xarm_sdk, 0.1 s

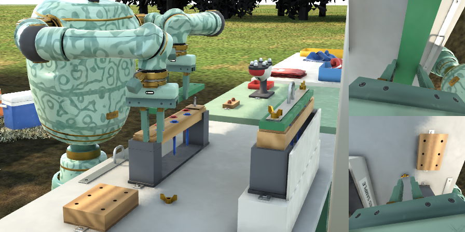R 611 -349 187, -1 1 -100, -90 -43 0, 20. L 442 -25 210, 0 0 -100, -97 -24 0, 51. Base. Camera 1234 -1134 486, -57 79 -24, 81 58 0
right.set_servo_cartesian([610.7, -349.1, 186.8, -180.0, 0.7, -64.6])
right.set_gripper_position(156)
left.set_servo_cartesian([442.1, -24.5, 210.1, 179.8, -0.1, -76.0])
left.set_gripper_position(397)
base.move(0.0, 0.0, 0.0)

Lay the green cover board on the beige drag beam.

right.set_servo_cartesian([610.8, -348.8, 186.9, -180.0, 0.7, -64.6])
left.set_servo_cartesian([439.7, -30.7, 196.6, 179.7, -0.1, -78.5])
left.set_gripper_position(319)
